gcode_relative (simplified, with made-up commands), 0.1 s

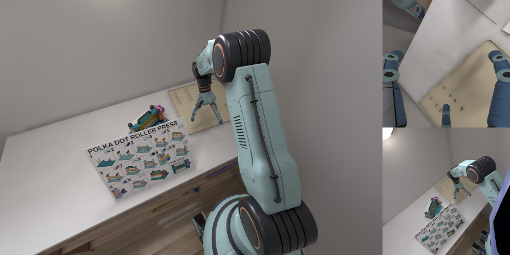R 454 -133 119, -41 -3 -91, 90 13 -41, 142, tips 0 -92 141, 79 46 141, -79 46 141. Base. Head -26 54. Camera 37 178 732, 52 -25 -81, -44 -90 0

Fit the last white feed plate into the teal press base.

G91 G1 X13.0 Y23.4 Z9.0 A0.1 B-0.6 C2.1 S142.1
